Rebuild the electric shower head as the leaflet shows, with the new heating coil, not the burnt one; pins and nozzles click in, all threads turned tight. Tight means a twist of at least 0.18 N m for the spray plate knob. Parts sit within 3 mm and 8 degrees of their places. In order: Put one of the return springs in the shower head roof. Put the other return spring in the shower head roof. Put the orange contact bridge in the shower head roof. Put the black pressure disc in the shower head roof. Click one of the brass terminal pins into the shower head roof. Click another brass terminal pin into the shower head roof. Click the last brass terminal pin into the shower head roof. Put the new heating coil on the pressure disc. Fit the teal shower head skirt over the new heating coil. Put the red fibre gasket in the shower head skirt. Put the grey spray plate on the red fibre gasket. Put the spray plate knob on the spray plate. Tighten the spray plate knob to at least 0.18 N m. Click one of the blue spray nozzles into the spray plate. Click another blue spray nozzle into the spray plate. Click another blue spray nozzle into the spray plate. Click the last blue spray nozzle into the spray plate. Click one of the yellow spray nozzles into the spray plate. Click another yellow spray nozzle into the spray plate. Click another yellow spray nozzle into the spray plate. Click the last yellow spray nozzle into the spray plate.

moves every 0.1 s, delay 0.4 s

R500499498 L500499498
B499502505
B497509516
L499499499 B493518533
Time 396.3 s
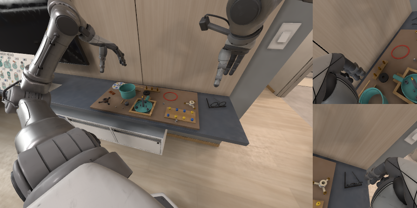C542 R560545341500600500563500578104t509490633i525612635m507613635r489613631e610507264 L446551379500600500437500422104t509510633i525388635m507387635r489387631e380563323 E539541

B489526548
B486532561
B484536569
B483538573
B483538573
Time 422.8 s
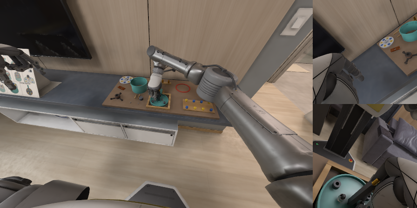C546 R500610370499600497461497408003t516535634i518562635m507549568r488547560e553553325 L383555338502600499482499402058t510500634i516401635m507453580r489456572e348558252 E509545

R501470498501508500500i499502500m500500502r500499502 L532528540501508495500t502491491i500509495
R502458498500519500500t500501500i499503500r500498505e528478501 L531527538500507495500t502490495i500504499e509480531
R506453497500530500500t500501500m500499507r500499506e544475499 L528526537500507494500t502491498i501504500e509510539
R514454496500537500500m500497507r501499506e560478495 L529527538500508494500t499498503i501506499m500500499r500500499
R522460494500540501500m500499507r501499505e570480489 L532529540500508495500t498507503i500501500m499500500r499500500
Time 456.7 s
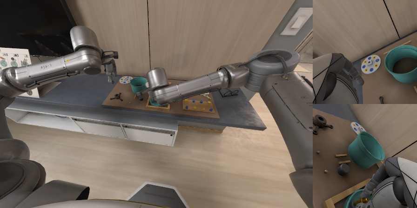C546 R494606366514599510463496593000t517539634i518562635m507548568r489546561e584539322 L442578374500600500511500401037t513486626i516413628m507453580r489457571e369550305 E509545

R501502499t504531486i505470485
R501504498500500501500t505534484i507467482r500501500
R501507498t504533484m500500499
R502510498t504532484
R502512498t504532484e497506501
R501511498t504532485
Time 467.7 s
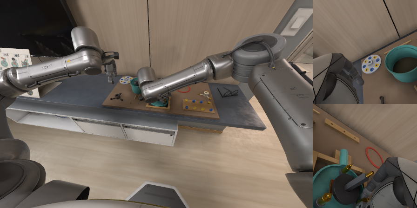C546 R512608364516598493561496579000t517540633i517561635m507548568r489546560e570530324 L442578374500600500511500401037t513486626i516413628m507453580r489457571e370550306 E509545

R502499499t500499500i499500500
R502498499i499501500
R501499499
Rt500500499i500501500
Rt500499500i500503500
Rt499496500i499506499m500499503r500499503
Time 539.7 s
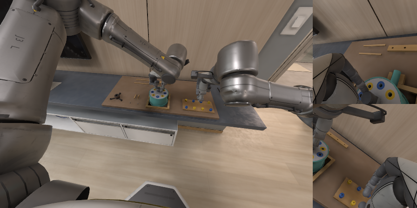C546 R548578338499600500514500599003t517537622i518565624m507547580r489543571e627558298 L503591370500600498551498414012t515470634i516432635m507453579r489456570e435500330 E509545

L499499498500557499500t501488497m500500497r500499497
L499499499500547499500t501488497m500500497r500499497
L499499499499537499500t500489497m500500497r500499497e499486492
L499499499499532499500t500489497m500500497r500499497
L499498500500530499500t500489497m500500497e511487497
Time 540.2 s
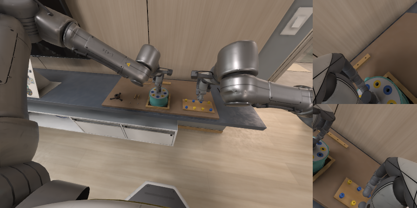C546 R548578338500600500514500599003t517537622i518565624m507547580r489543571e627557298 L504591370498600498452498412011t515469634i516432635m507453574r489456565e411505325 E509545

L499499500500530499500t500490497m500499498r500499498e497515507
L499499499500531500500t500489497m500499498r500499499e485541515
L499499499500532500500t500489497i502514496e483556519
L499499499499536500500t500489497
L499499499499544500500t500489497
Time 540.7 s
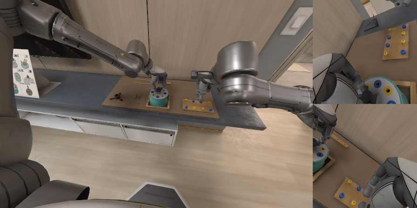C546 R548578339500600500514500599003t517537622i518565624m507547580r489543571e627557298 L503591370498600499409498458011t515468634i516432635m507452569r489454561e411501324 E509545

L499499498499553500500t500489497i502513496
L499499498499557500500t500489497
L499499499499558501500t500489497e550528521
L499499498499559501500t500489497i502514496
L499499498500560501500t500490497e561508513
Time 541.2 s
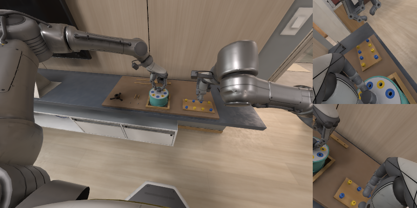C546 R548578339500600500514500599003t517537622i518565624m507547580r489543571e627557298 L504591370498600501401498514011t515468634i516432635m507451567r489454560e408521331 E509545

L499499498500559501500t500490497
L499498499500550502500t499490497e549502504
L498499499500529502500t500489497
Lt500489497
Lt500488497
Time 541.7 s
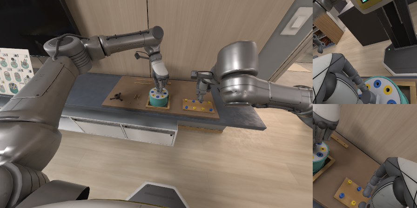C546 R548578338500600500514500599003t517537622i518565624m507547580r489543571e627557298 L504591369501600502471498596011t515468634i516431635m507451567r489454560e435534340 E509545

Lt500488497
Lt500493499i501508498
Lt500499500i500501500
L499499499500491500500t500501500i500499500
L499499499500470500500e480499499
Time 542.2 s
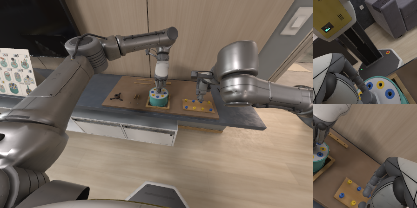C546 R548578338500600500514500599003t517537622i518565624m507547580r489543571e627557298 L503591369501600502506498600011t515469634i516432635m507451567r489454560e441534341 E509545

L499499499500451500500t500501500i500499500
L498499500500443500500e452490492
L499499499500441499500t500503500i500497500
L500498500501441499500i500497499
L500498500501441499500e454477481
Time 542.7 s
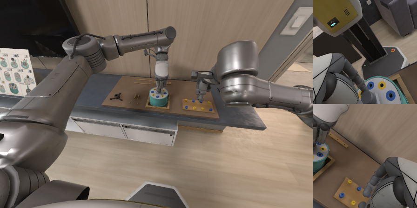C546 R547578338499600500514500599003t517537622i518565624m507547580r489543571e626557298 L503591369499600502480498598014t515471634i516430636m507451567r489454560e433533340 E509545

L499498499500442498500i500498500m500501505r500502505
L499499499501446498500m500501506e476460478
L500499498501455498500m499500506r500501506
L501498498501464498500m499500507r500501506e503458484
L501499499501467499500m500500503r500501505e514456485
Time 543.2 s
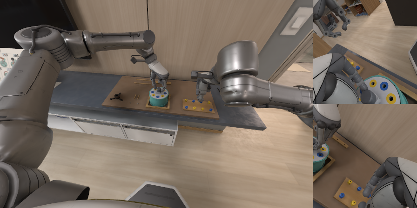C546 R548578338500600500514500599003t517537622i518565624m507547580r489543571e627557297 L504591370496600501410496543019t515473634i516426635m507451567r489454560e414526334 E509545

L500499498500468499500m500500502e513467489
L500499496500469499500m500500502r500500502e498497498
L500500497500468499500m500500503e486524507
L499500500501466499500e489530510
L499499500501458500500m500500502
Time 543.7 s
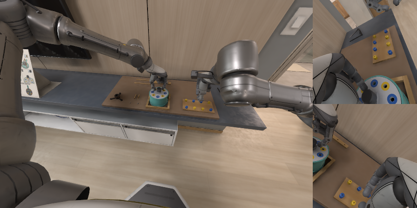C546 R548578339500600500514500599003t517537622i518565624m507547580r489543571e627557298 L503591370497600499407497462019t515474634i516425635m507453577r489457570e411501323 E509545

L500498499500449500500
L501498499500443500500e537496513
L501499499501442500500
L500500499501441501500e557489511
L500500498500441501500
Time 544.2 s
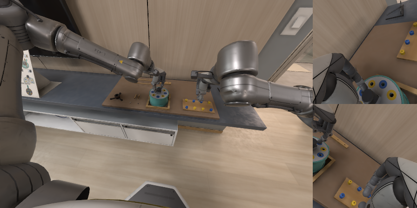C546 R548578339500600500514500599003t517537622i518565624m507547580r489543571e627557298 L503591370499600498450497414019t515474634i516425635m507453580r489456571e410509327 E509545

L500499498499441502500e559494506
L500499497499444502500e558493502
L500499497499462502500
L500499497500484501500
hold
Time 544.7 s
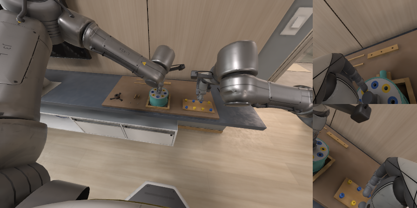C546 R548578339500600500514500599003t517537622i518565624m507547580r489543571e627557298 L503591370503600499548497412019t515474634i516425635m507453580r489456571e435505332 E509545

hold
L499499499t500499500i500501500
L500499500500499500500t501496500i500505500
hold
L499499499t501496500i500505500
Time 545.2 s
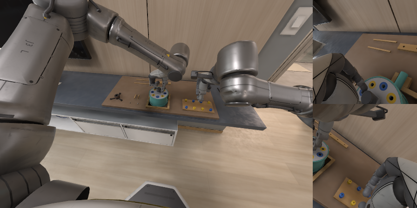C546 R548578338500600500514500599003t517537622i518565624m507547580r489543571e627557298 L503591370502600499581498441019t515474634i516425635m507453580r489456571e444504332 E509545

Lt500501500i500505500
L499499499500504500500i500505500
L499500499500523500500t500498499i500502499
L499500499500544500500t501492499i501506498m500500499r500500499e465500498
L498500499500556500500t501488497i502511496m500500496r500500497
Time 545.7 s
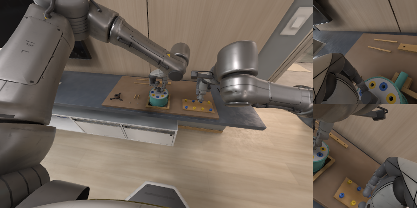C546 R548578338500600500514500599003t517537622i518565624m507547580r489543571e627557298 L503591370502600499581498442013t515471634i517430636m507453580r489456571e445504332 E509545

L499499499500559500500t501487497i502512496e446506495
L499499499500559499500t501488497i502512496m500500497r500500497
L500499499500559499500t501488497m500500497r500500497e446512491
L499499498500560499500t501489497m500500497r500500497
L499499498500558499500t501489497m500500497r500499497
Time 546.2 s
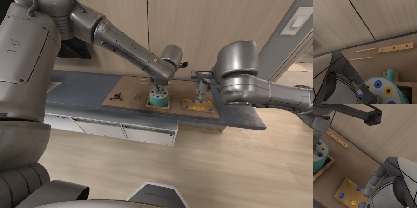C546 R548578338499600500514500599003t517537622i518565624m507547580r489543571e627557298 L503591370500600498543498410011t515470634i517432635m507453579r489456570e433504331 E509545

L499499499499550498500t500490498m500500497r500499497e481497490
L499499499499541498500t500490498m500500497r500499497e499483491
L499498499500535499500t500490498m500500497r500499497
L499498500500533500500t500491498m500500497
L500499500500532500500t500491498m500499497r500499498
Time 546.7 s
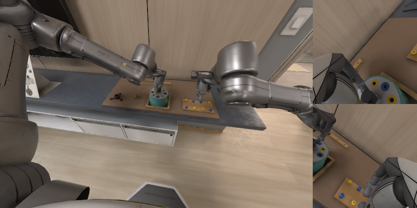C546 R548578338500600500514500599003t517537622i518565624m507547580r489543571e627558298 L503591370497600498444497417010t516468633i517431635m507453574r489456565e409508326 E509545

L500499499500531499500t500491498r500499499
L499499499499531499500t500490497i502514496
L499499499499540500500t500490497e501546519
L500499498499550500500t500491497i501513497
L500499497499557500500t500491498e530545525
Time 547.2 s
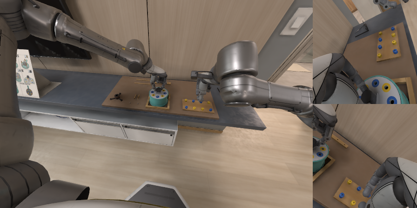C546 R548578339500600500514500599003t517537622i518565624m507547580r489543571e627558298 L503591370497600500405497468010t516468634i517431635m507452569r489454561e410503324 E509545

L499499498499559500500t500491497i502514496e543534523
L499499498499560500500t500491498
L499499498499559501500t500491498i502514496e558520517
L499499498499559501500t500491497
L499499498500557501500t500490497e554508507
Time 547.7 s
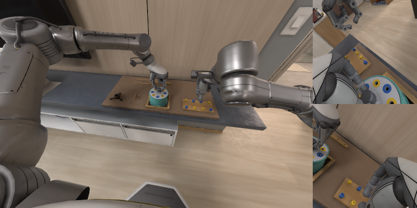C546 R548578338500600500514500599003t517537622i518565624m507547580r489543571e627557298 L503591370498600502414498551011t516467634i516430636m507452568r489454560e417527336 E509545

L499500498500540501500t500490497i502514496
L499499499500518502500t500489497
Lt500489497i502513496
Lt500489497
Lt500490498i502511497
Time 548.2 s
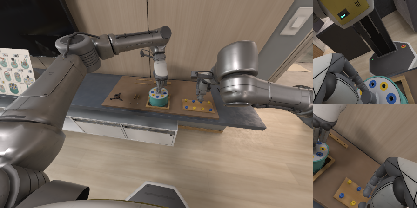C546 R547578338500600500514500599003t517537622i518565624m507547580r489543571e626557298 L503591369501600502499498600011t515469634i516432635m507452568r489454560e440533341 E509545

Lt500496499i501505499
L498499499501497500500t500501500i500499500
L498499499501480500500
L499499499500459500500e469498497
L499499499500446499500t500501500i500499500
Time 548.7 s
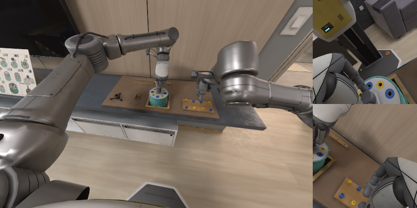C546 R547578338500600500514500599003t517537622i518565624m507547580r489543571e627557298 L503591369500600501507499600011t515469634i516432635m507452568r489454560e442533341 E509545

L499499499500441499500t500502500i500498500e448490490
L499498500500440499500t500504500i500497500e448484486
L500498500500440499500t500502500
L500498499501441498500e458471479
L500498499501443498500
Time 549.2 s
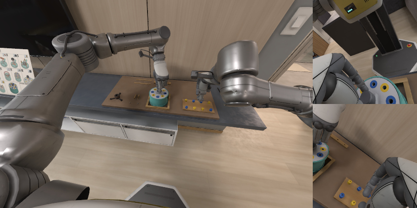C546 R548578338500600500514500599003t517537622i518565624m507547580r489543571e627557297 L503591369498600502461497592014t515470634i516429636m507452568r489454560e431532340 E509545

L500497499501451498500e486456479
L501498499501460498500
L501498499501467498500i500499500m500501505r500502504
L500499498501469498500m500502508r500501506
L500499497500470499500t500501500m500501509r500501506e512473490
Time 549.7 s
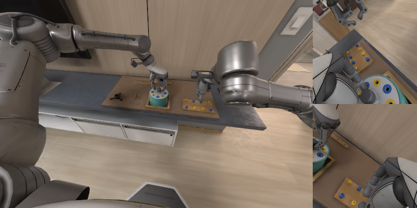C546 R548578338500600500514500599003t517537622i518565624m507547580r489543571e627557298 L503591370496600500400496506018t515473634i516426636m507452568r489454560e409513328 E509545

L500499496500471499500m500500503r500501506e496501499
L500499497500471499500m500500502r500501505e486523507
L499499499501470499500m499500502r500501503
L500499499501461499500
L501499499501450499500m500500502r500500501e520505511
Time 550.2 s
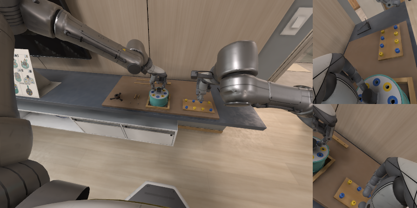C546 R548578339500600500514500599003t517537622i518565624m507547580r489543571e627558298 L503591370497600499411497455018t515473634i516425636m507454575r489455566e413498323 E509545

L501499499500444499500m500500502
L501499499500442500500m500499502e549490511
L500499499500441501500
L500499498500441502500e561490507
L500499498500441502500
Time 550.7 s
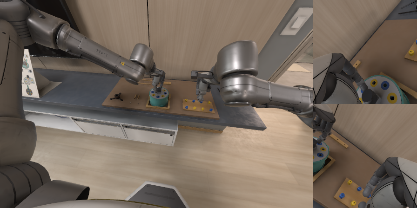C546 R548578339500600500514500599003t517537622i518565624m507547580r489543571e627557298 L503591370499600498457498410019t515474634i516425636m507454578r489456571e412505326 E509545

L500499497500443501500e556499503
L500499497500460501500
L500499497499482501500
hold
hold
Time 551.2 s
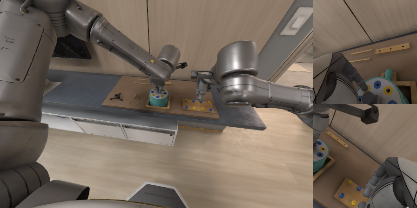C546 R548578339500600500514500599003t517537622i518565624m507547580r489543571e627557298 L503591370502600499564498423019t515474634i516425636m507453580r489456571e442501331 E509545

L499500499i500502500
Lt501497501i500505500
Li500506500
Lt501496500i500506500
Lt501494500i500506500
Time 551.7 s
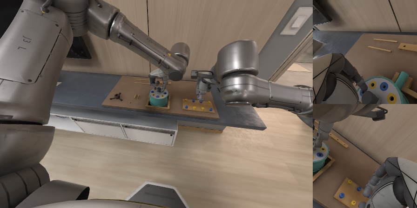C546 R548578338500600500514500599003t517537622i518565624m507547580r489543571e627557298 L503591370502600499581498442019t515474634i516425636m507453580r489456571e447501331 E509545

L499499499500503500500t500499500i500506500
L499499499500523500500t500497499i500504499
L499500499500544500500t500492498i501508497m500500498r500500498
L499500499500556499500t501487496i502513495m500500496r500500497e451503498
L499499499500559499500t501487496i502514495r500500497
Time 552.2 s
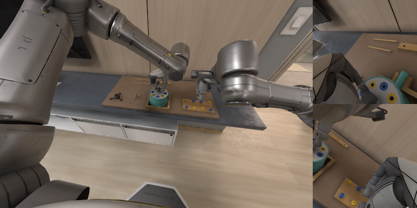C546 R548578339500600500514500599003t517537622i518565624m507547580r489543571e627557298 L503591370502600499581498442013t515471635i517431636m507453580r489456571e446501331 E509545

L500498499500560499500t501487497i502513496m500500497r500500497e443510494
L500499499500559499500t500488497m500500497r500500497
L499499498500559499500t500488497m500500497r500500497e453512490
L499499498500557499500t500488497m500500497r500499497
L499498498500548498500t500489497m500500497r500499497
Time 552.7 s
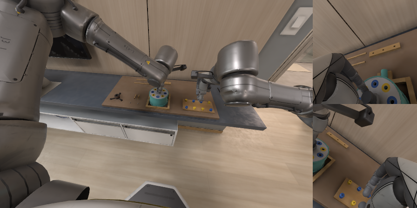C546 R548578338500600500514500599003t517537622i518565624m507547580r489543571e627557298 L503591370500600497523498403011t515469634i516433635m507452577r489456569e429502330 E509545

L499499498499538498500t500490497m500500497r500499497e499485492
L499499499499533499500t500490497m500500497r500499497
L499498500500531500500t500490498m500500497e515484497
L500499500500530500500t500490498m500499497r500499498e500513507
L500499499500530500500t500490497r500499499e486540515
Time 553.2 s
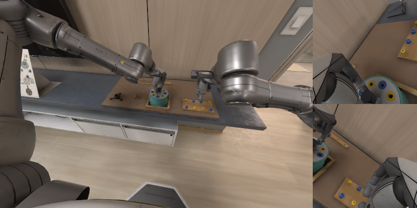C546 R548578338500600500514500599003t517537622i518565624m507547580r489543571e627557298 L503591370498600499427498431010t516468634i516432636m507452572r489455563e409503324 E509545

L499499498499531500500t500489497e483553518
L498499499499536500500t500489497
L499499498499546500500t500489497
L499499498499555500500t499490497e527544524
L499499498499559500500t499489497
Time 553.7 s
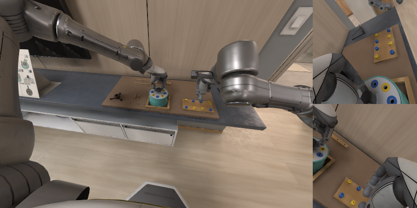C546 R548578339500600500514500599003t517537622i518565624m507547580r489543571e627557298 L504591370498600500402498479011t515468634i516432636m507451568r489454560e407511327 E509545

L499499498500559501500t499490497e551526521
L499499498500559501500t499489497i502515495
L499499498500559501500t499490497e560510513
L499500499500558501500t499489497e559502508
L499499499501548502500t499488497i502514496
